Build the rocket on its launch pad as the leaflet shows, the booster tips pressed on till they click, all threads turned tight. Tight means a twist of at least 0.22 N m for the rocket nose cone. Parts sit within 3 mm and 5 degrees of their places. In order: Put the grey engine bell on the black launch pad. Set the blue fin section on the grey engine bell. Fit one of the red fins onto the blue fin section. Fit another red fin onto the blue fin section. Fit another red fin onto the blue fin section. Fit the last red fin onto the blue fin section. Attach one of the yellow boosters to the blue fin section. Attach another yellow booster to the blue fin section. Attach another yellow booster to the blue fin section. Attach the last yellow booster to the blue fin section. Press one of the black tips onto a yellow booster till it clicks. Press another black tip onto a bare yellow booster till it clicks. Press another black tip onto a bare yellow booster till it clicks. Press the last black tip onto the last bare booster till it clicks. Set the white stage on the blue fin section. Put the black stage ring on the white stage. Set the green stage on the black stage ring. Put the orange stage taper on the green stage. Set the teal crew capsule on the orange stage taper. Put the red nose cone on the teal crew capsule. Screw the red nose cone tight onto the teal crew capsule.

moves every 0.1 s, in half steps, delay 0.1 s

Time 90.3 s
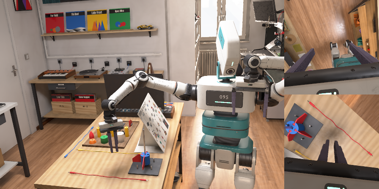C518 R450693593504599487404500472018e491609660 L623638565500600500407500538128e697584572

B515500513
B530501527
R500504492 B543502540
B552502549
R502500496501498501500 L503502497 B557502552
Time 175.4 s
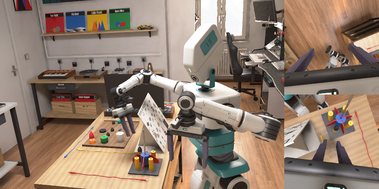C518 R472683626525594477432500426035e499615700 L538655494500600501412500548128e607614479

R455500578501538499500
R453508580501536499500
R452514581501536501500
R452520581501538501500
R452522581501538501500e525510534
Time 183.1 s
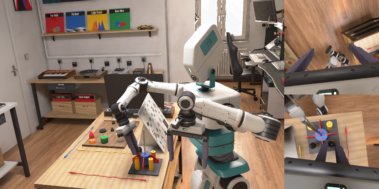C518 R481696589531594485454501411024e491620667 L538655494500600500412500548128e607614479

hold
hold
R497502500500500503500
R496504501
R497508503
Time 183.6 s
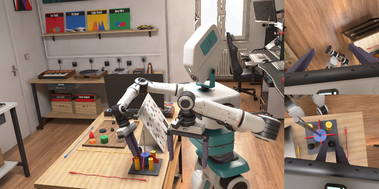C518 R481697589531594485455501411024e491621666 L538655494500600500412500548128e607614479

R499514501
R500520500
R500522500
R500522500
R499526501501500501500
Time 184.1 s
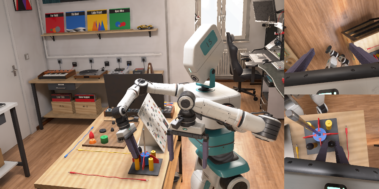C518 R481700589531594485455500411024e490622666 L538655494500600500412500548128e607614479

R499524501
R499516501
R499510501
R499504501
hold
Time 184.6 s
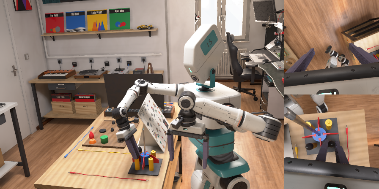C518 R481701589530594485455501411024e490623666 L538655494500600500412500548128e607614479

hold
hold
R499502501500500500510
hold
hold
hold
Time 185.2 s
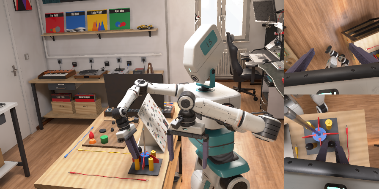C518 R481701589530594485455501411024e490623666 L538655494500600500412500548128e607614479

R500502500
hold
R496486501
R487464506
R479448522500506500500
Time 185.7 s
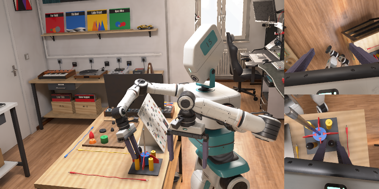C518 R480700589530594485455501411034e490623666 L538655494500600500412500548128e607614479

R472446544500516500500
R470460562500524500500
R471482572500532500500e512482576
R472498579501536499500e517488582
R473500581501536499500e520496582
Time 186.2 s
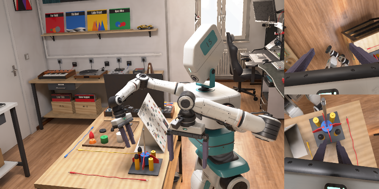C518 R472690604526594479437500422034e492617680 L538655494500600501412500548128e607614479

R473500581500536500500e523498579
R473500581500536500500e527498575
R473500581501536499500
R472500582501536499500
R473500584501536501500
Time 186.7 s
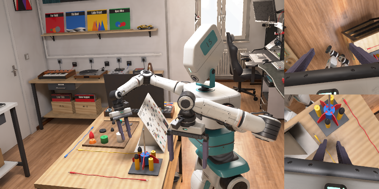C518 R465690626518594472414501448034e499617702 L538655494500600501412500548128e607614479

R474500582501536501500
R473500581500536500500
R472500582501536499500e533508546
R470500583501536499500e535504541
R472500582500536500500
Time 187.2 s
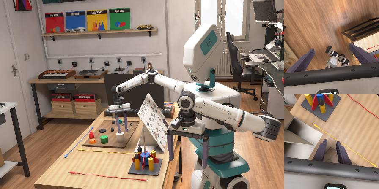C518 R457690649507594468402501481034e509619718 L538655494500600501412500548128e607614479

R472500582500536500500
R472500582501536501500
R472502582503536500500
R473502584501536499500
R473504584500536500500
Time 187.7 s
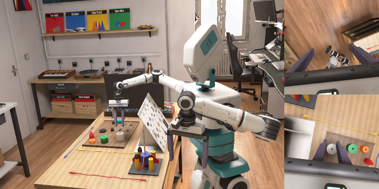C518 R450690672496594467401501515034e519623728 L538655494500600501412500548128e607614479

R472508582501536501500
R472512582501536501500
R472514582501536501500
R473518584500536500500
R474520582500536500500
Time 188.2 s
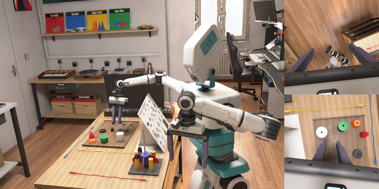C518 R442693695484594470412500548034e525628734 L538655494500600501412500548128e607614479

R473524581501536501500
R473526581501536501500
R475530579501536501500
R473538575501534501500
R479546557501526501500
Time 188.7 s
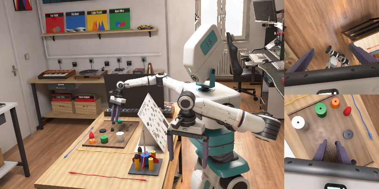C518 R435700717475594477433500575034e527631735 L538655494500600500412500548128e607614479

R484550527501514499500
R491538508501506499500
R496518501501502501500
hold
hold
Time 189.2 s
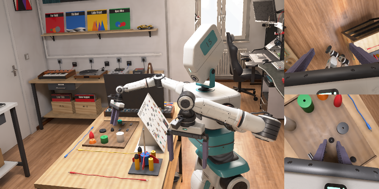C518 R432709723473594480441500581034e524632734 L538655494500600500412500548128e607614479

hold
R495516497
R490532492
R489540491
R489536491
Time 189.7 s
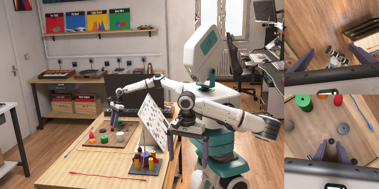C518 R431714722473594481441500581034e523633733 L538655494500600500412500548128e607614479

R492528494
R495520497
R496510498
hold
R500500500
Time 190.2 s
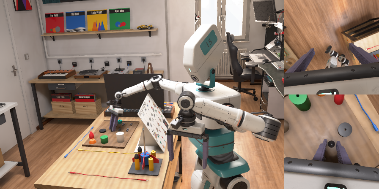C518 R429719720473594481441500581034e519635730 L538655494500600500412500548128e607614479

R500500500500500500466
hold
hold
hold
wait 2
R501484501
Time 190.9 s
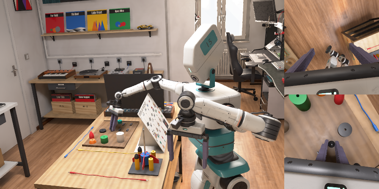C518 R429719720473594481441500581025e519635730 L538655494500600500412500548128e607614479

R501462501
R505440503
R511424498
R513418478500504500500
R511422452500506500500
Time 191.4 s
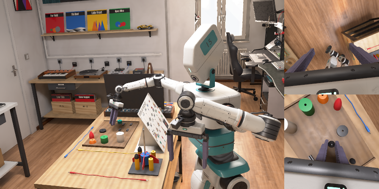C518 R431705720472594481442499581025e523632733 L538655494500600500412500548128e607614479

R508430431499506499500
R507436418500508497500
R507438413501508499500
R509438411500508500500e485470486
R510440413497508500500
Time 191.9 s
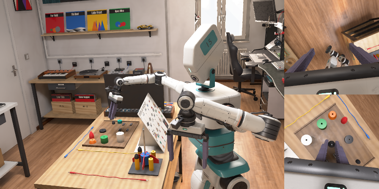C518 R433686700471594484448499585025e524628733 L538655494500600500412500548128e607613479

R513444410499510499500
R516450407499510499500
R519454405500508500500
R525462405500508500500
R531470405500510500500
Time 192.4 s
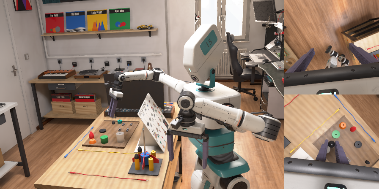C518 R437672674470594486456499590025e519620728 L538655494500600500412500548128e607613479

R536476403499510499500e479464468
R541484402499508499500e478464463
R542492403500508500500e477468462
R545496403499508501500e475470458
R546498405497508500500e474468450
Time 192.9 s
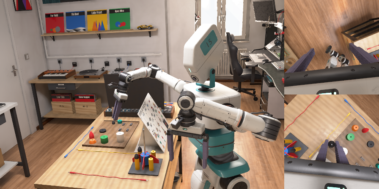C518 R448667648468594489464499593025e512611718 L538655494500600500412500548128e607613479

R546500405499508499500
R548500403499508499500
R549502405499508499500
R549500405499508501500
R549500405500510500500e483466416
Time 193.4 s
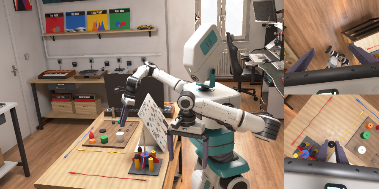C518 R461667622468594491472499596025e505602702 L538655494500600500412500548128e607613479

R548500403499510499500e488466409
R546500405499508499500
R549504408499508501500
R553512409499508501500
R560524417500510500500
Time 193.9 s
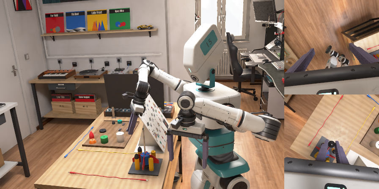C518 R474668596467594494480499598025e502595676 L538655494500600500412500548128e607613479

R565538431499512499500
R569556454497512500500
R569572478499510501500e507504448
R562580500500508500500e503508462
R552580515499508499500e497514473
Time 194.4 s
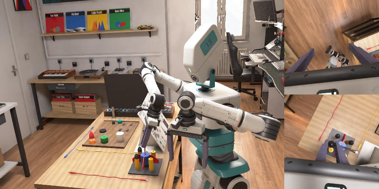C518 R492683582466594498491499600025e503594655 L538655494500600500412500548128e607614479

R533570516499506499500
R519554510
R508532503
hold
hold
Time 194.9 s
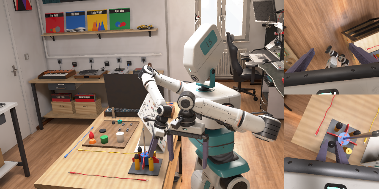C518 R499697585466594498494500600025e501598650 L538655494500600500412500548128e607613479

hold
hold
R499502501
R499508501
R500516500
R500520500
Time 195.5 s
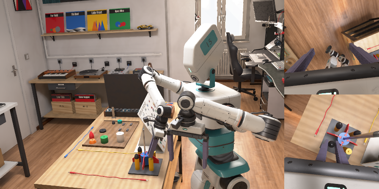C518 R499698585467594498494500600025e501599650 L538655494500600500412500548128e607613479

R500520500
R500520500
R501524501
R501522501
R500514500
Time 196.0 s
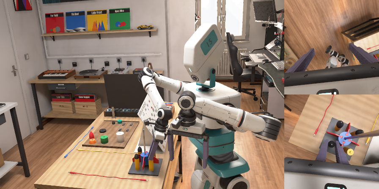C518 R499701585466594498494500600025e501601648 L538655494500600500412500548128e607613479

R499508501
R500502500
R500502500
hold
hold
hold
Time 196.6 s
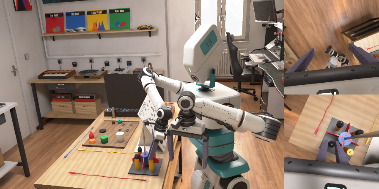C518 R499701585466594498494500600025e501601648 L538655494500600500412500548128e607614479

R500502500501500499510
hold
hold
hold
hold
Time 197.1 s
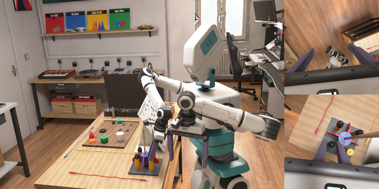C518 R499702585467594499494499600035e500601648 L538655494500600500412500548128e607613479

hold
R500494500
R508474500
R511450498500502500500
R492438488499506501500
R463436477499512501500
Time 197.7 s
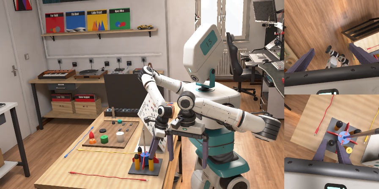C518 R500696585467594499495499600035e502598649 L538655494500600500412500548128e607613479

R431448468501518501500
R411462467501520501500
R402472478500522503500
R400474496500526506500
R401478524500528506500
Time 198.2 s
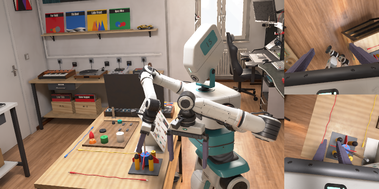C518 R482683578466594505511499599035e502599647 L538655494500600500412500548128e607613479

R410482549501528504500e493500519
R421488571501526504500e492494536
R433492584500522506500
R444496593501520504500
R451498598503520503500
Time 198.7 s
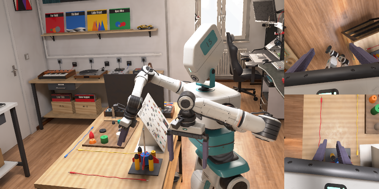C518 R459679592465593514535499594035e500599654 L538655494500600501412500548128e607613479

R454500598503522503500
R454500598503522503500
R454498598501520501500
R455498600501520501500
R455500600503520503500
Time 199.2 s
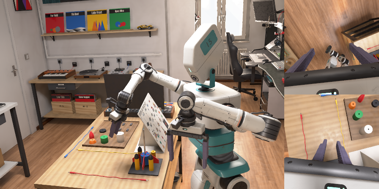C518 R445679619467592522553499585035e498599671 L538655494500600501412500548128e607613479

R455500597503520503500
R454498598503520503500
R454498598503520503500e497528548
R454500598503520503500e498532545
R455502600503520503500
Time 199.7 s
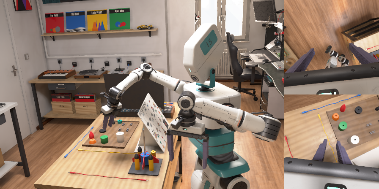C518 R433678647469591529568499573035e498604686 L538655494500600501412500548128e607614479

R458502600503522503500e500522533
R464502600503522503500e498530534
R469508603504520502500
R475514603504520502500
R483518604503522503500
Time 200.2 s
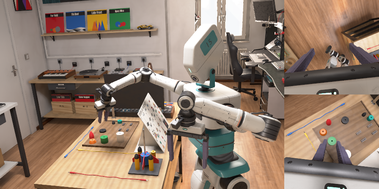C518 R422679674475589537581499558035e498611696 L538655494500600500412500548128e607614479

R492520604503522503500e508528539
R499526606501520501500e506532540
R504530604503520500500
R512534603504520502500
R517536600503520503500
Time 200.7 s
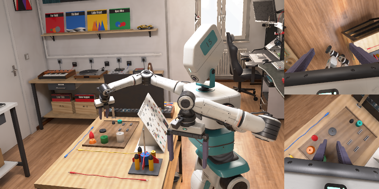C518 R421686703482589543591499541035e501618705 L538655494500600500412500548128e607614479

R519536599503520503500
R519536599503520500500e514530530
R519536599503520500500
R519538599503520500500
R516542593504518502500
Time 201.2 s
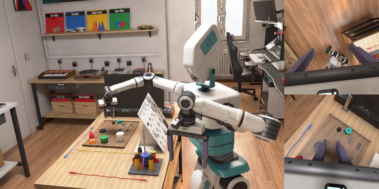C518 R426696731490587548597499522035e505625715 L538655494500600501412500548128e607614479

R515548583504516502500
R508548557501510501500
R503544530
R499526511
R500508503
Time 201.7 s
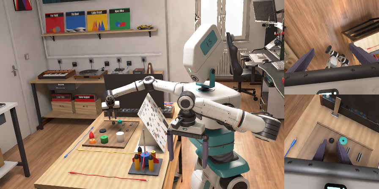C518 R429708749495587550599499511035e505632716 L538655494500600500412500548128e607614479

hold
R500500500500502500500
hold
R499500499
R500502500
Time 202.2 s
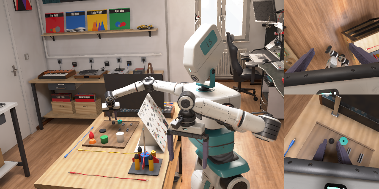C518 R429709750496587550599499510035e505633716 L538655494500600500412500548128e607614479

R500516508
R499530517
R499534520
R498532518
R499526514
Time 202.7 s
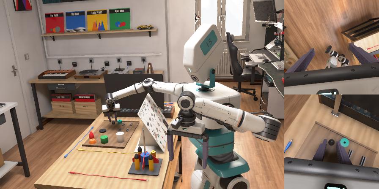C518 R429715753496586550600499510035e504636715 L538655494500600500412500548128e607613479

R499520511
hold
R499502501
R500500500
R500500500500500500465
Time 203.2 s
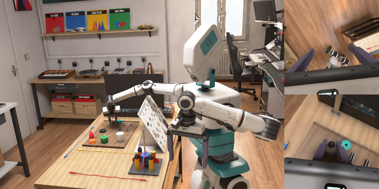C518 R428719755495586550599499510035e503639713 L538655494500600500412500548128e607613479

hold
hold
hold
hold
hold
R501484499
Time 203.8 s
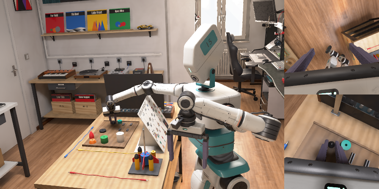C518 R428719755495587550599499510024e503639713 L538655494500600500412500548128e607614479

R502464496
R501442489
R501428477500498500500
R502426458501494499500
R503430438501490499500
